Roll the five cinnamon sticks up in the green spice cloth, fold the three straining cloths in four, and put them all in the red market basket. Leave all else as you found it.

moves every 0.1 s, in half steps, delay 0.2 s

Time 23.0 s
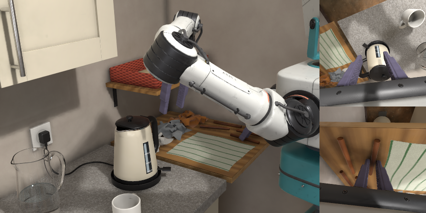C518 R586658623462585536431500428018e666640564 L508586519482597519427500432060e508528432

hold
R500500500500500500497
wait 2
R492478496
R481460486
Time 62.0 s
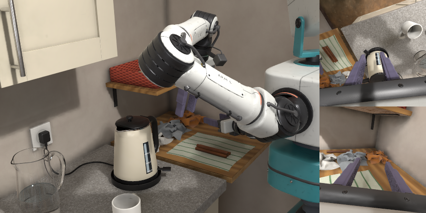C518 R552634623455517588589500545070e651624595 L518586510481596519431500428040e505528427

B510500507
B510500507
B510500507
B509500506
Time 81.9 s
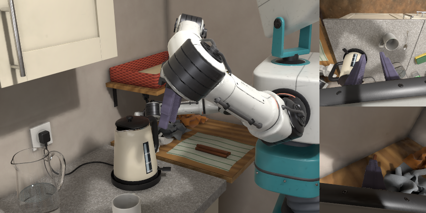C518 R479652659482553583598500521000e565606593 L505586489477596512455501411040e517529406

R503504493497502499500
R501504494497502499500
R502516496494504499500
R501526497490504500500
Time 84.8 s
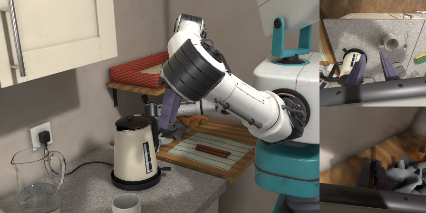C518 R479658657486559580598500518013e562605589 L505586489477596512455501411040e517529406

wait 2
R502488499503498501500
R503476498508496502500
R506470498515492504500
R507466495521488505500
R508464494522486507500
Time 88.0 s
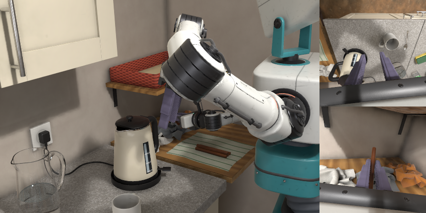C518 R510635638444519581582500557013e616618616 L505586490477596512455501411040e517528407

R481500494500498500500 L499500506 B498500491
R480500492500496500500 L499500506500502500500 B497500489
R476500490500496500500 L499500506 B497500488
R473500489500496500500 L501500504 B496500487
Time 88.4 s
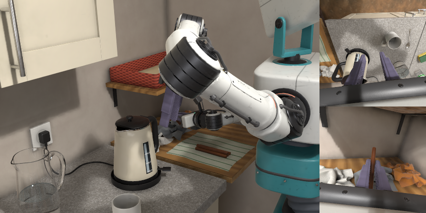C518 R512635639445519581583500556013e618618615 L505586493477596513452501412040e515528409

R468500488500494500500 L499500503 B496500485
R465500485500494500500 L499500503500502500500 B496500484
R464500483500494500500 L501500504 B496500483
R459500482500492500500 L501500504 B495500482
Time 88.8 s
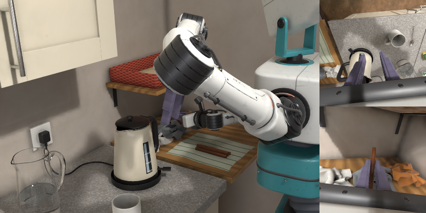C518 R513635640445519581583500556013e620619613 L507586497478596514448501415040e513528413

R456500482500492500500 L501500504 B494500481
R455500480500492500500 L501500502500502500500 B494500480
R452500479500492500500e464498493 L501500502 B495500479
R450500481500492500500 L499500503 B495500478
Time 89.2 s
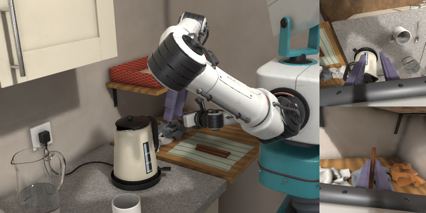C518 R514635641445519582583500556013e622620609 L509586503479596516442501418040e510527418

R446500478500492500500 B494500478
R445500477500490500500 L501500502 B493501477
R444498475500490500500 L501500502 B493501477
R443500473500490500500 B494500476
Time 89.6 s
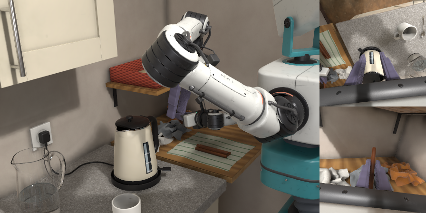C518 R515635641446519582584500555013e624620605 L512586509480597517436500423040e507527424

R441502475500490500500 L499500503 B494500476
R443500476500490500500 L501500504500502500500 B493500476
R441498475500490500500 B493500476
R440498473500490500500 B494500476
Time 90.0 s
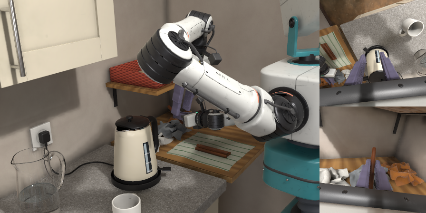C518 R515635642446519582584500555013e625620599 L516586514481596518431500428040e505527431

R440500473498490501500 L500500500 B494500476
R440502473498490501500 B493500476
R440500473500490500500 B493500477
R440500473500488500500 L501500497 B494500477
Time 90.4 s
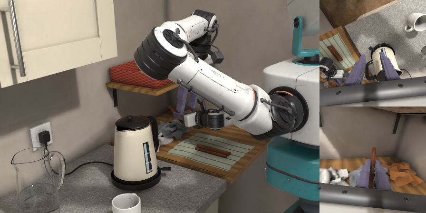C518 R515635642446519582584500555013e626619593 L519586519483596520426500433040e503527437

R440500473500490500500 L498500497 B494500478
R444500475500490500500 L497500499500498500500 B494500478
R446498474500490500500 L499500498 B494500479
R447500476500490500500 L501500497 B495500480
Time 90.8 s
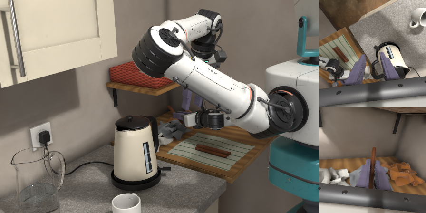C518 R515635641446519582583500555013e626618587 L524586524484596521420500439040e501527443

R447502476500492500500 L498500497 B495500481
R450500476500492500500 L498500497 B495501482
R453498477500492500500 L498500497 B495501483
R456500479500492500500 L499500496500498500500 B496500484
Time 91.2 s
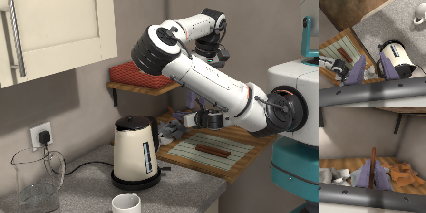C518 R514635641445519582583500556013e625616581 L528586528486596522417500444040e500527448

R459502479499492498500 B496500486
R463500482499492498500 L500500500 B497500487
R466498482500494500500 L498500497 B497500488
R467500484500494500500 L498500497 B497500489
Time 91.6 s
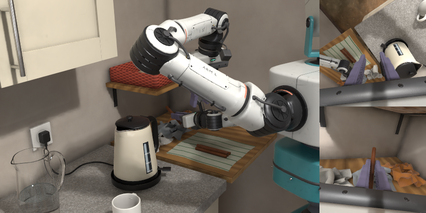C518 R513635640445519581583500556013e624613576 L531586530486596523415500447040e499528452

R470500484 L498500497500498500500 B497500491
R475500485500496500500 L499500496 B498500493
R479500487500496500500 L498500494 B498500494
R482500491500496500500 L498500497 B499500495
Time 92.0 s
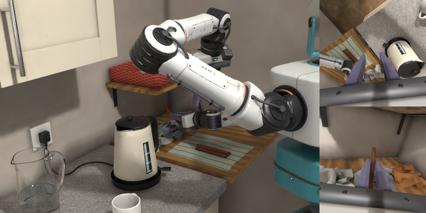C518 R511635639444519581582500557013e622611572 L533586531487596523414500450040e499528454

R485500493 L498500497500498500500
R488500493498498501500 L498500497 B500500499
R491500494 L497500495500498500500
R495500496
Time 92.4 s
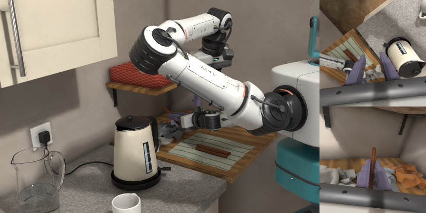C518 R510635638443519580581499558013e621610569 L534586531487596523413500450040e499528455

R498500497 L499500498
R498500497
L499500498
hold
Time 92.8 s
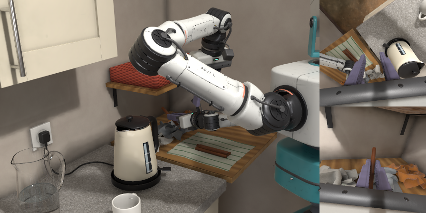C518 R508635637443519580581500558013e620610569 L533586530487596523414500449040e498529454

hold
hold
R500500500
Re499510491
Re499516484
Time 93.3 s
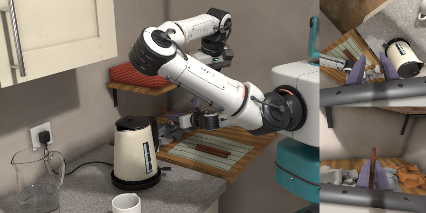C518 R508635637443519580581500558013e620610568 L533586530487596523414500449040e498529454

Re498518482
hold
Re499508491
hold
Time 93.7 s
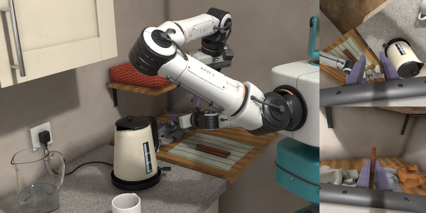C518 R508635637443520580581500558013e619612566 L533586530487596523414500449040e498529454

hold
hold
R521502478495496496500
R543504453492490491500
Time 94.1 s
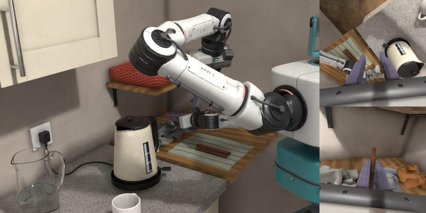C518 R508635637443519580581500559013e619613565 L533586530487596523414500449040e498529454

R554506444490488490500
R551506443488488489500
R548508446488486489500
R549510447489486488500
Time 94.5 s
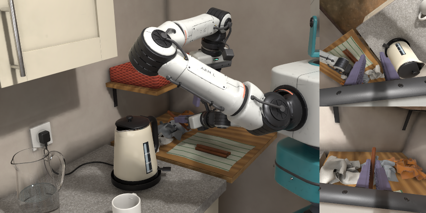C518 R517636627439528574577500564013e631621568 L533586530487596523414500449040e498529454

R550512449489488488500
R547510448489488491500
R547512451488488489500
R546512454488488489500
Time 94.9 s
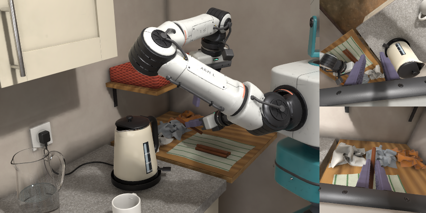C518 R527637617435538566571499570013e644625571 L533586530487596523414500449040e498529454

R546518457490490490500
R545524460490494490500
R545528462490494490500
R543528463493494490500
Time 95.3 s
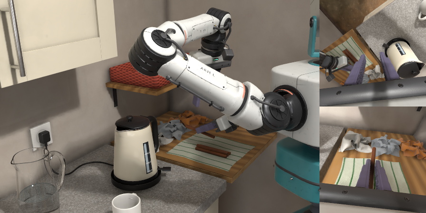C518 R538641605433549556564500577013e655627574 L533586530487596523414500449040e498529454

R538528467493494490500
R531526474492494491500
R520520486
R508516494
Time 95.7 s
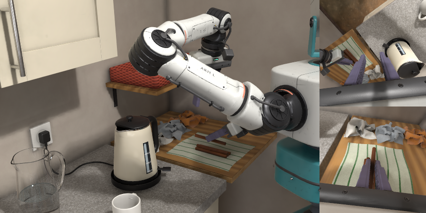C518 R547647598435557550561500580013e662628574 L533586530487596523414500449040e498529454

R503512498
R502510499
hold
R500502500499500498500
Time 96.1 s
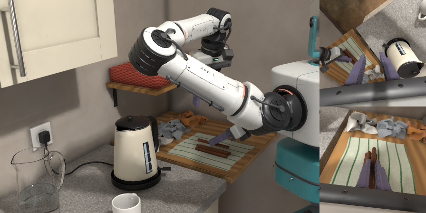C518 R549650596435558548560500580013e665628574 L533586530487596523414500449040e498529454

hold
hold
R500500500500500500509
hold
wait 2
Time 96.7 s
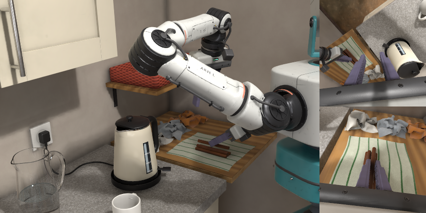C518 R549651596435559548560500580013e665628574 L533586530487596523414500449040e498529454

hold
hold
R502488496 L498506511503484498500
R504478492499500498500e493500500 L496512519504470495500
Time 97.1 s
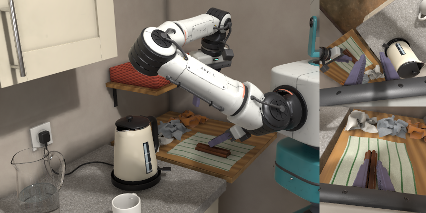C518 R549651596435559548560500580022e665628574 L533586530487596523414500449040e498529454

R506476491497500495500 L496514522505464494500
R507482485497500495500 L495514525508464494497
R507488478497500495500 L494514523508466494500
R506498467495500493500 L496516522507466493500e506490513
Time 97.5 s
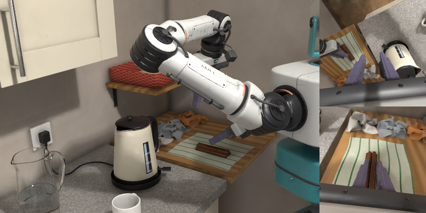C518 R550647595436561547560500580022e664628574 L532588533485596523425504434040e499528457

R506502459494500492500 L496516522507464493500
R508502456494500492500 L496514522508464494500
R509502453495500493500 L495514525508466494500
R508502451495500493500 L494516523508466494500
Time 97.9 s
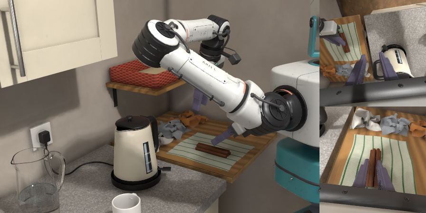C518 R551646588439565545560500580022e661628574 L531591539484596524446511417037e500526460

R508502451494500492500 L494518523510466493500
R507502449494500492500 L496516522509466492500e507490514
R506502452494500492500 L496516522507466493497
R506504455494500492500e475510481 L494516523508466494500
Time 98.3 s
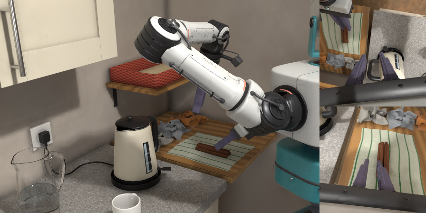C518 R553646577443570543560500580022e657629572 L530595544482595525470519407037e501524464

R506504459493500493500 L494518523510466493500
R505504465493500493500 L494518523510466493500
R500510476495500493500 L494518523510466493500
R500516486 L495518525510466493500
